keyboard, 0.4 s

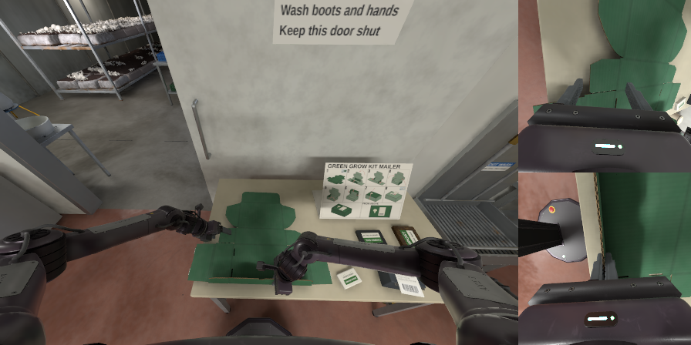R 63 766 173, -20 98 1, 1 0 100, 3. L -173 762 361, 46 87 20, 89 -47 -1, 80. Base. Head 0 45. Camera 819, 0 71 71, 100 0 0

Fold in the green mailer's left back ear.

R> d4 r2 j2 x3 L> d26 r7 w2
